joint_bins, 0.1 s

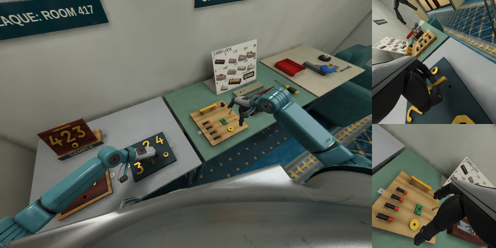R joints -1 49 -3 120 35 -71 26, 412 -355 189, 0 0 -100, 100 0 0, 96, tips 15 -12 123, 21 106 124, 4 106 125. L joints 20 37 -55 99 60 -43 -35, 344 93 44, 3 -9 -100, -30 95 -9, 0, tips 17 -34 106, 19 -55 108, 7 -45 63. Torso joints 480. Base. Camera 93 -18 676, 55 -14 -82, -25 -97 0

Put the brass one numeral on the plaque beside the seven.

128 128 128 128 128 128 128 255 128 128 128 128 128 128 128 128 128 127 135 130 132 135 129 124 0 128 128 128 128 128 128 128 128 128 128 128 128 128
